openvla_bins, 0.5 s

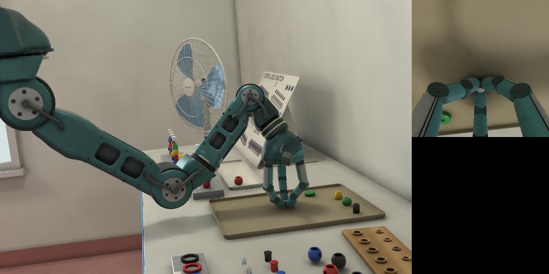R 181 145 1131, 9 98 18, -84 -2 54, 6, tips 0 -11 151, 10 5 152, -11 6 152. Base. Camera 1163, -9 -98 -18

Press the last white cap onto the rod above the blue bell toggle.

128 121 126 128 128 128 27 128 128 128 128 128 128 128 128 128 128 128 128
